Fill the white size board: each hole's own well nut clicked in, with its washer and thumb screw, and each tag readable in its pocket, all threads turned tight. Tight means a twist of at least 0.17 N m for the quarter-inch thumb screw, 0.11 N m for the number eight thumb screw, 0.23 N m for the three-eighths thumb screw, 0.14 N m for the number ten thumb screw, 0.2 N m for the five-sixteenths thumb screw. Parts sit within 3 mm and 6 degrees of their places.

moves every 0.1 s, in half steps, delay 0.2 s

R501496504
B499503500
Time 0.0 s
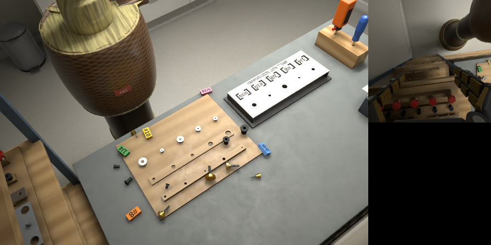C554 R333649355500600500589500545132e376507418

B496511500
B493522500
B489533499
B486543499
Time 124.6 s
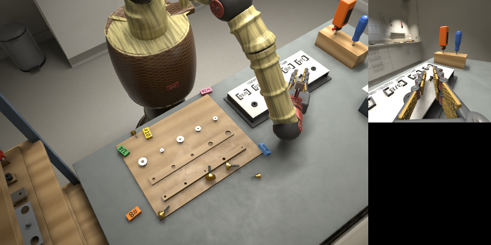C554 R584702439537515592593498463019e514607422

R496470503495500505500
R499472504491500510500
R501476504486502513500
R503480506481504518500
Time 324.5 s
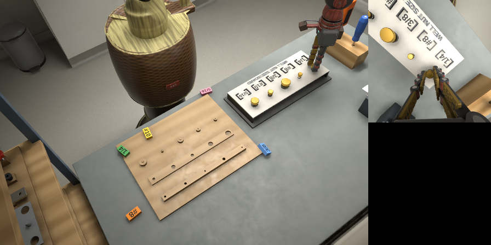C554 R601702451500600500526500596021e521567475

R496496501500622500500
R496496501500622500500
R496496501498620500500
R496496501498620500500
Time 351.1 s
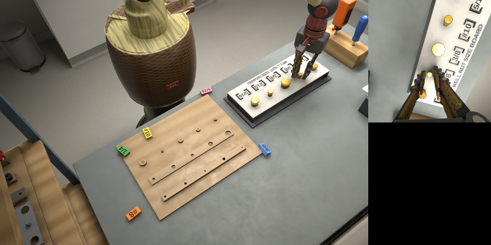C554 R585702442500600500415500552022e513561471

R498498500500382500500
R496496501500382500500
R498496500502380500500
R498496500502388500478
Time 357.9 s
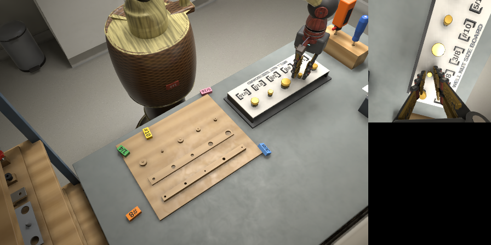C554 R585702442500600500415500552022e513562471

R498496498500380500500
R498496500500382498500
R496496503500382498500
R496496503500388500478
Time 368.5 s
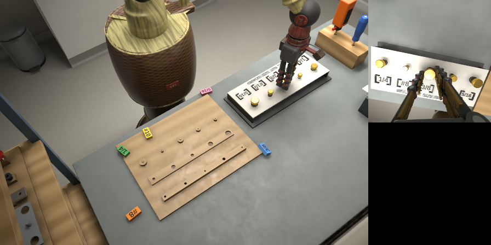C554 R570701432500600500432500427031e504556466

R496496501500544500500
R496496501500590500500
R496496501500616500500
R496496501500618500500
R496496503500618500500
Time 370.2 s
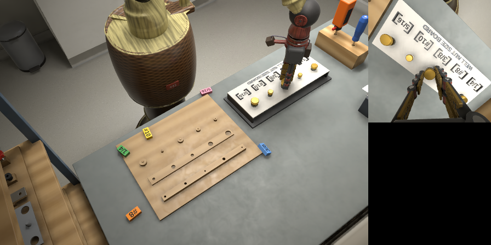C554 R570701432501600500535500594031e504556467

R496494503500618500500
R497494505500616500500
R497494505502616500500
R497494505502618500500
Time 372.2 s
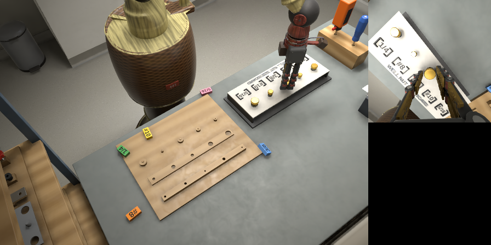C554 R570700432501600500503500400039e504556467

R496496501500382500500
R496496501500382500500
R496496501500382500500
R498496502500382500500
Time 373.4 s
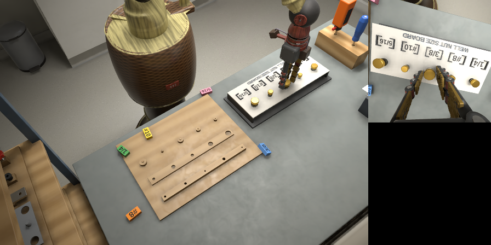C554 R570701432500600500559500581039e504556467

R496496503500382498500
R496496501500382500500
R498496500498382500500
R498498500498382500500
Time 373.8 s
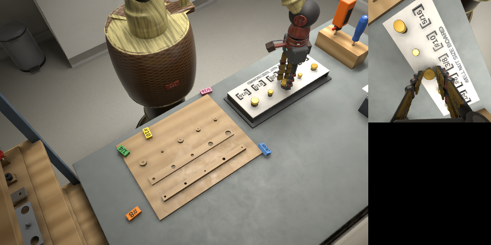C554 R570701432501600500481500598039e504556467

R498498502500382498500
R498496502500382500500
R496496501500382500500
R496496501500382500500
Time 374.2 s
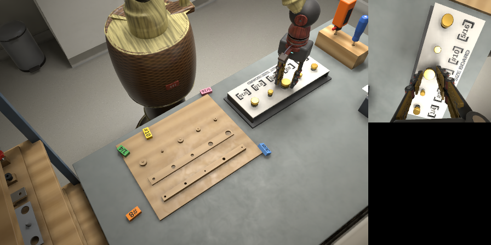C554 R570701432500600500415500552039e504556467

R496496501500382498500
R498496500500382498500
R498496500500388500461
R498496502500420500500
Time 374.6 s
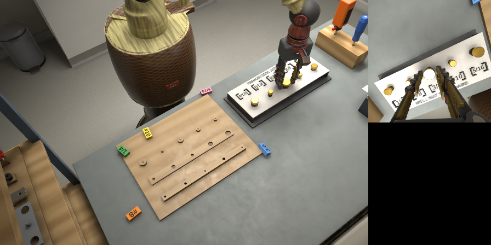C554 R570701432500600500404500473039e504556467

R498496502500458500500
R496498501500486500500
R496498501500496500500
hold
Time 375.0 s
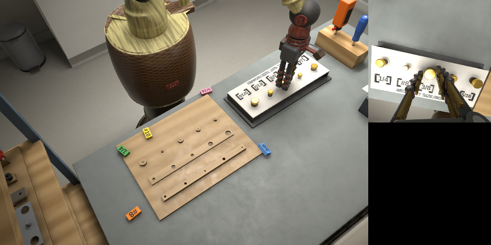C554 R570701432500600500434500425038e504556467

hold
hold
R498498500500546500500
R498498500500592500500
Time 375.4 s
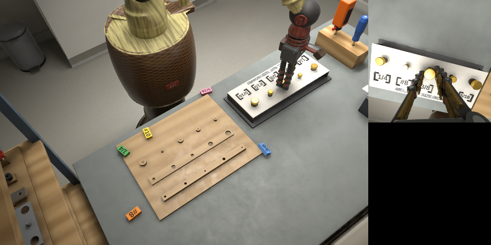C554 R570701432500600500435500424031e504556467

R498498500500618500500
R496498501500618500500
R496498501500618500500
R496498501500618500500
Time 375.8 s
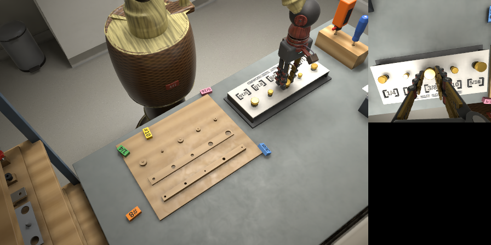C554 R570701432500600500406500465031e504556467

R496498501500618500500
R496498501500618500500
R496498501500620500500
R494498501500620500500
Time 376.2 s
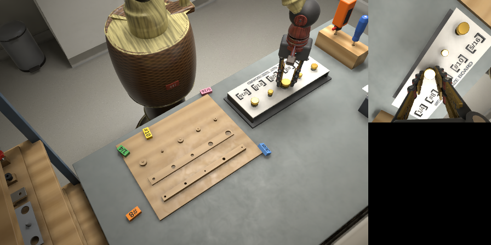C554 R570701432501600500410501544031e504556467

R494498503500618500500
R494498503500618500500
R494498503500618500500
R494498503502618500500
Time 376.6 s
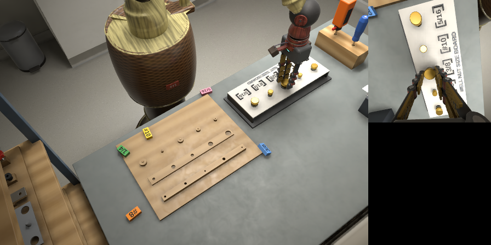C554 R571701432501600500472501596031e504556467

R494498503502618500500
R494498503502620500500
R494498503502620500500
R497498505502618500500
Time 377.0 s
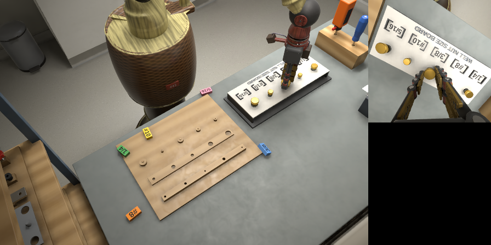C554 R570701432501600499551500586031e504556467

R497498505502618500500
R497498505502618500500
R497496505502618500500
R497496505500618500500
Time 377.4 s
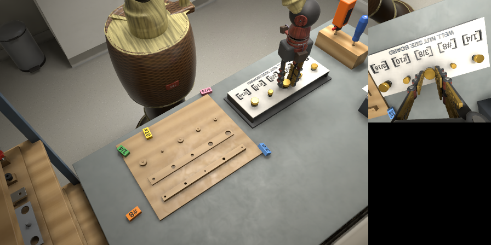C554 R570701432500600499598500520031e504556467

R497496505500620500500
R497496505502620498500
R498496502502618498500
R498496502500618500500
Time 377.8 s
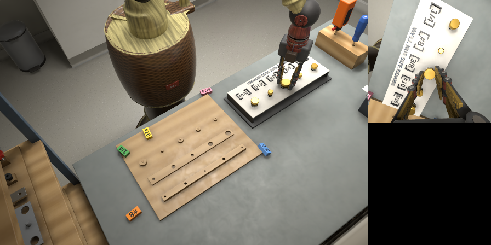C554 R570701432500600499581500442031e504556467

R498496502500618500500
R498496502500612500510
R498496502500580500508
R498496502500542500500
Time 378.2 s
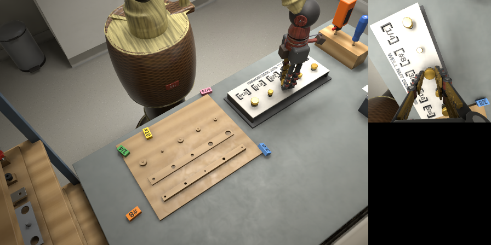C554 R570701432500600500512500401031e504556467

R498496502500516498500
R498496502500496500500
R498496500500454500500
R498496500500412500500
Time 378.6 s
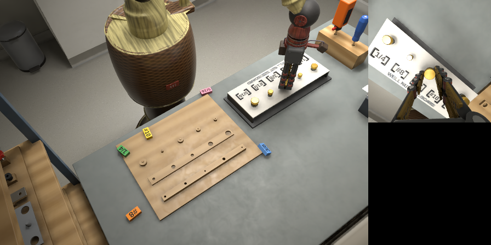C554 R570701432501600500474500403033e504556467

R496496501500388500500
R496496501500382500500
R496496501500380500500
R498496500500380500500
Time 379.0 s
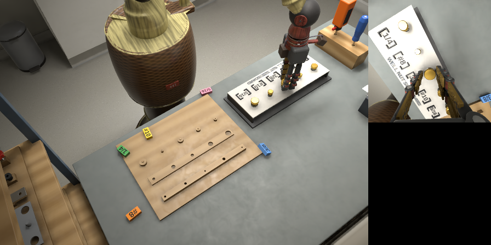C554 R570701432500600500523500403039e504556467

R498496500500382500500
R498496500500382498500
R496496501500382500500
R496496501500382500500
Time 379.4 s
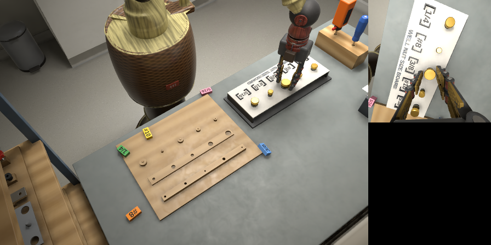C554 R570701432500600500588500452039e504556467

R498496502500382500500
R498498500500382500500
R498498500500382500500
R496496501500382500500
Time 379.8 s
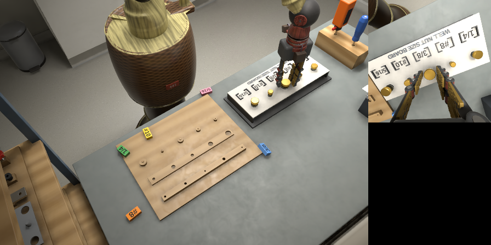C554 R570701432501600500595500531039e504556467

R496496501500382498500
R496496501500382498500
R498496500500382500500
R498496502498382500500
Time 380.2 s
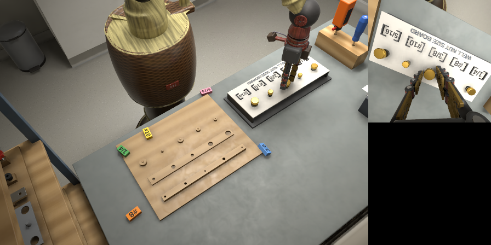C554 R570701432501600500542500591039e504556467

R498496502498382500500
R496496503500382500500
R498496500500380500500
R498498500500380498500
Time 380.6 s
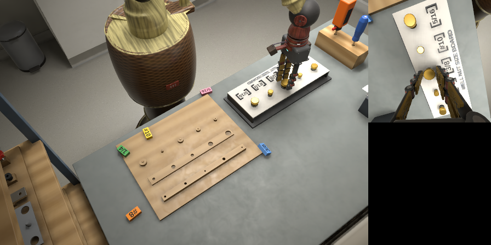C554 R570701432500600500461500592039e504556467

R498498500500382498500
R496496501500382500500
R496496501500382500500
R498496500500382500500
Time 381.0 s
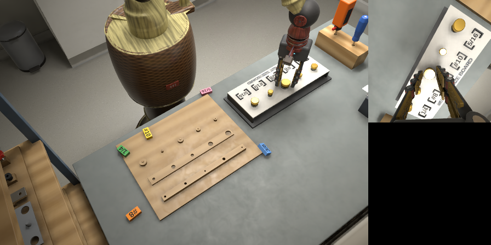C554 R570701432501600500406501534039e504557467

R498496500500382498500
R498496502500388498461
R496496503500422500500
R496496501498458500500
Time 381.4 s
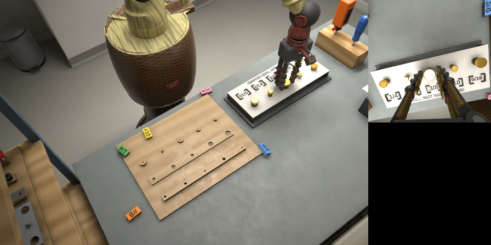C554 R570701432500600500411500454039e504557466

R498498500
R498498500500496498500
hold
hold
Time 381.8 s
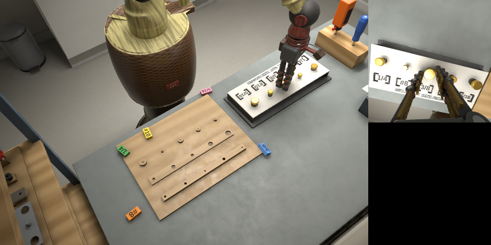C554 R570701432500600499435500424034e504557467

R496498503
Re517500491
hold
hold
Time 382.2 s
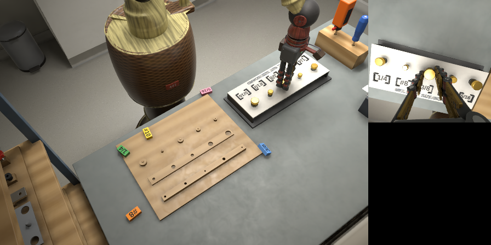C554 R570701432501600500435500424031e504557467

hold
R496498503500546500500
R496498503500592500500
R496498503502616500500
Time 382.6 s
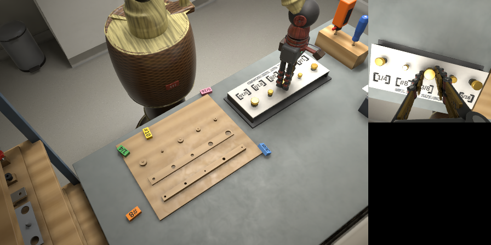C554 R570701432501600500435500424031e505556466

R496498503502618500500
R496498503502620500500
R496498503502620500500
R496498503502618500500
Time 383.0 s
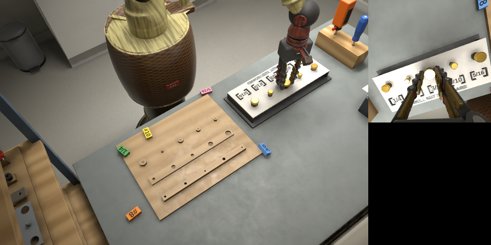C554 R570701432501600499401501484031e505556467

R496498503502618500500
R496498503502620500500
R496498503502620500500
R496498503500618500500
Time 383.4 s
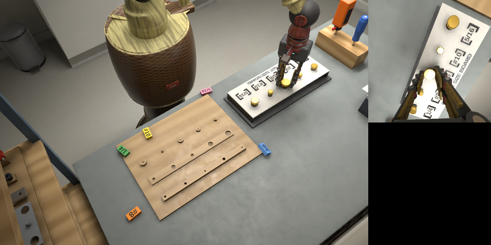C554 R570701432501600500421501562031e505556466

R496498503500618500500
R496498503502620500500
R496498503502620500500
R496498503500618500500
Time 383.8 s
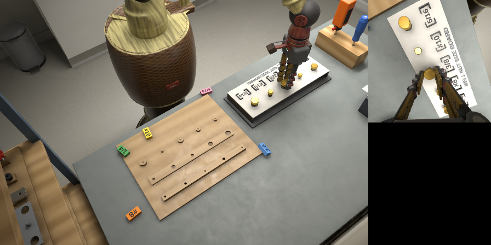C554 R570701432500600499492501600031e505556467

R496498503500618500500
R496496503502620498500
R496496503502620498500
R496496503500618500500
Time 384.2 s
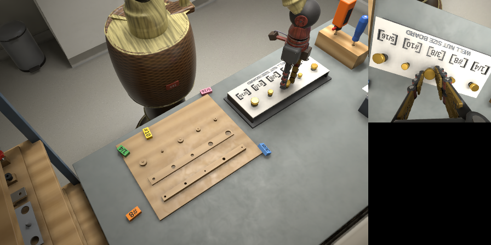C554 R570701432500600500568500574031e505556466

R496496503502618500500
R496496503502620498500
R496496503500620500500
R496496503500618500500
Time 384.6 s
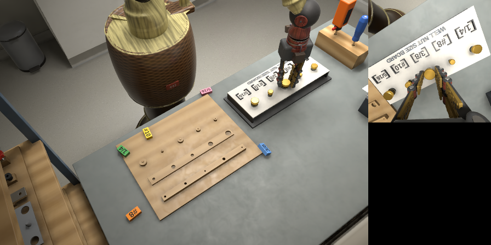C554 R570701432500600500600500500031e505556466

R496496503500618500500
R496496503500620500500
R496496503500620500500
R496496503500620500500
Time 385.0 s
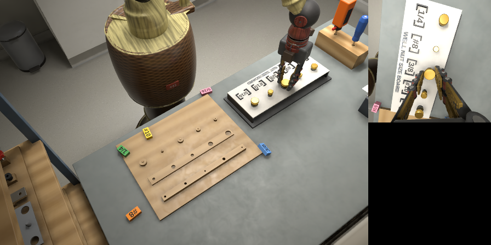C554 R570701432500600500568500427031e505556466

R498496502500612500510
R498496502500580500508
R498496502500542500500
R498496502500516500500
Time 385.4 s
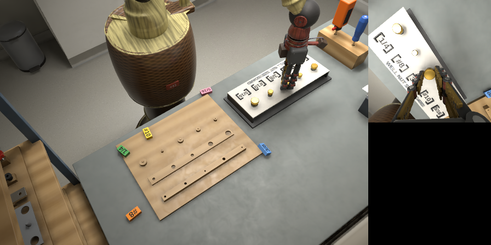C554 R570701432500600500493500400031e505556466

R496496503500496500500
R498496500500454500500
R498494500500412498500
R498496500500386498500
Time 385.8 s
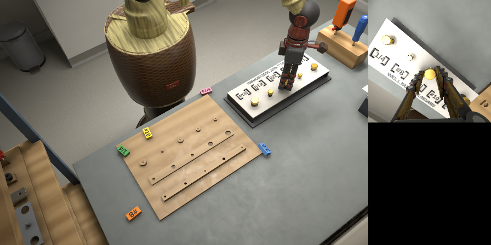C554 R570702432500600500476500403039e505556466

R496496501500382500500
R498496500500382500500
R498496500500382500500
R498496500500380500500
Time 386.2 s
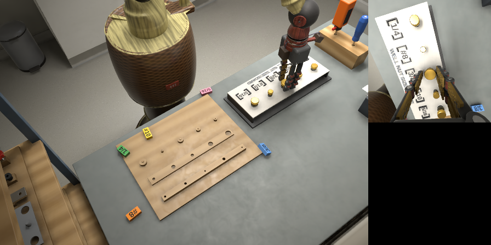C554 R570701432501600500543500410039e505556466

R496496501500382500500
R498496500500382498500
R498496500500382498500
R498496500500382500500
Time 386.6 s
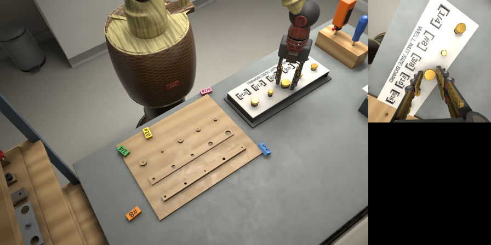C554 R570701432500600500596500471039e505556466

R496496501498382500500
R496496501500382500500
R496496503500382500500
R498496500500382500500
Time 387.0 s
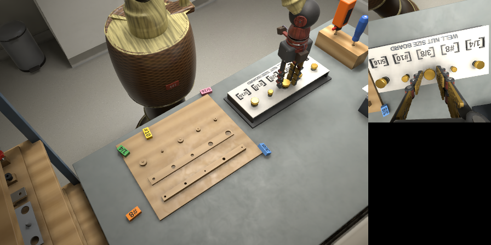C554 R570701432501600500586500550039e505556466

R498498500500380500500
R498496500500382500500
R498496500500382498500
R498496502500382498500
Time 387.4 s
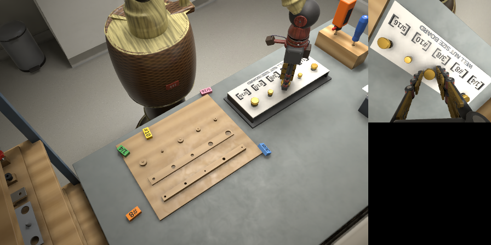C554 R570701432500600500521500598039e505557466

R496498503498382498500
R496496501498382500500
R496496501500382500500
R498496500500382500500
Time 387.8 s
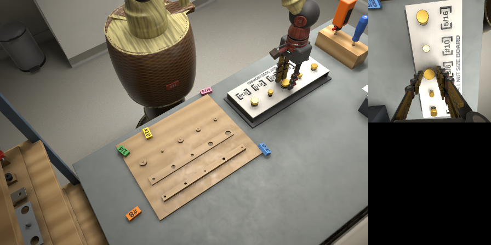C554 R570701432501600500443500582039e504556466

R498498500500382500500
R498496502500380500500
R496496503500382498500
R496496501500382498500
